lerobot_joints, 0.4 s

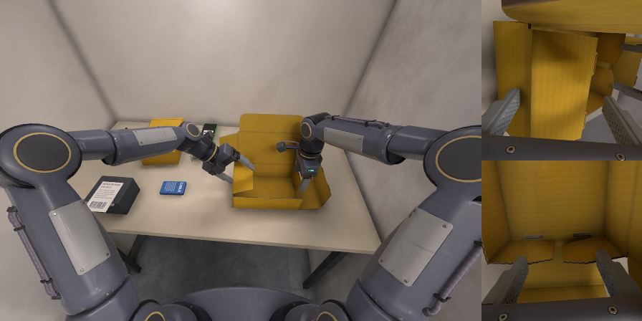R joints 6 30 17 92 -31 65 -67, 492 -209 83, 1 0 -100, 100 1 1, 77. L joints 6 37 23 93 14 48 2, 490 3 109, -2 -70 -71, -1 -71 70, 93. Torso joints 435. Base. Head 0 46. Camera 52 1 630, 69 0 -72, 0 -100 0
{"right_j1.pos": 6.3, "right_j2.pos": 29.8, "right_j3.pos": 16.5, "right_j4.pos": 92.1, "right_j5.pos": -31.3, "right_j6.pos": 65.4, "right_j7.pos": -67.4, "right_grip.pos": 70, "left_j1.pos": 6.4, "left_j2.pos": 37.1, "left_j3.pos": 23.5, "left_j4.pos": 93.3, "left_j5.pos": 13.5, "left_j6.pos": 48.4, "left_j7.pos": 2.4, "left_grip.pos": 85, "t1.pos": 434.7, "forward.pos": 0.0, "left.pos": 0.0, "turn_left.pos": 0.0, "pan.pos": 0.0, "tilt.pos": 46.1}

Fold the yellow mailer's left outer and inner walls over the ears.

{"right_j1.pos": 6.6, "right_j2.pos": 30.4, "right_j3.pos": 16.3, "right_j4.pos": 93.4, "right_j5.pos": -31.4, "right_j6.pos": 63.8, "right_j7.pos": -67.0, "right_grip.pos": 71, "left_j1.pos": 7.7, "left_j2.pos": 37.8, "left_j3.pos": 23.8, "left_j4.pos": 93.6, "left_j5.pos": 13.9, "left_j6.pos": 48.2, "left_j7.pos": 0.7, "left_grip.pos": 67, "t1.pos": 433.8, "forward.pos": 0.0, "left.pos": 0.0, "turn_left.pos": 0.0, "pan.pos": 0.0, "tilt.pos": 46.1}
